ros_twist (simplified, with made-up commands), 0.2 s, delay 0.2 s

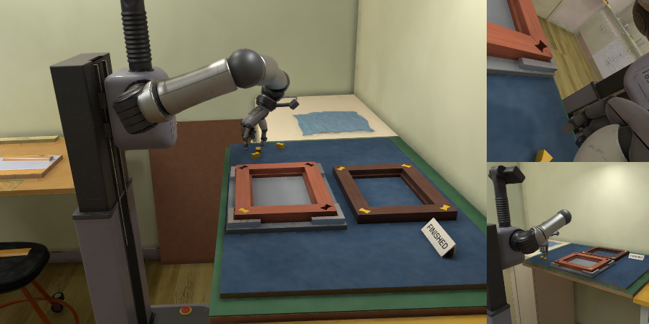R 355 32 59, 0 0 -100, -86 -51 0, 27, tips 12 12 104, 13 66 106, 5 37 62, -8 33 56. Base. Camera 338 -1190 493, -1 93 -37, 100 0 -4

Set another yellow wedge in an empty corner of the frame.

twist: {linear: {x: 0.001, y: -0.002, z: 0.001}, angular: {x: 0.00, y: -0.02, z: 0.01}}
gripper: {position: 0.027}
thumb: {thumb_x: 0.000, thumb_y: 0.000, thumb_z: 0.000}
index: {index_x: 0.000, index_y: 0.000, index_z: 0.000}
middle: {middle_x: 0.000, middle_y: 0.000, middle_z: 0.000}
ring: {ring_x: 0.000, ring_y: 0.000, ring_z: 0.000}
cmd_vel: {linear: {x: 0.000, y: 0.000}, angular: {z: 0.00}}
